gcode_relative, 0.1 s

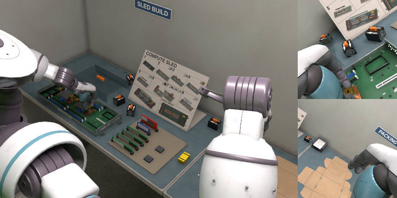R 429 -545 531, 0 0 -100, 100 0 0, 119, tips 21 -14 152, 30 130 154, 6 130 155. L 603 359 61, 0 0 -100, -100 0 0, 5, tips 22 -40 154, 24 -76 155, 9 -56 91. Base. Camera -206 -756 1133, 60 52 -60, 67 -75 2

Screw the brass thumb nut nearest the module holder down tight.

T2 G91 G1 X0.0 Y0.0 Z0.0 A0.0 B0.0 C0.0 S0.0
T2 M100 (thumb) -2.2 -0.9 -0.4
T2 M100 (index) 2.9 1.4 -0.8
